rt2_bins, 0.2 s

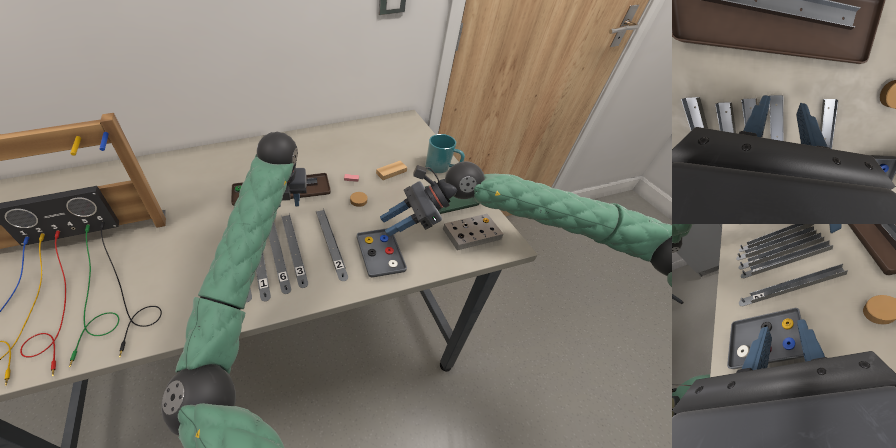R 825 -5 61, 14 83 -54, 99 -16 0, 38. L 995 211 62, 27 -7 -96, -30 -95 -1, 38. Camera 256 331 744, 65 -23 -72, -34 -94 -2

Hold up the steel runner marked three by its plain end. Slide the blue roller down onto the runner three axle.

0 128 128 128 128 128 128 168 120 134 127 127 130 153 166
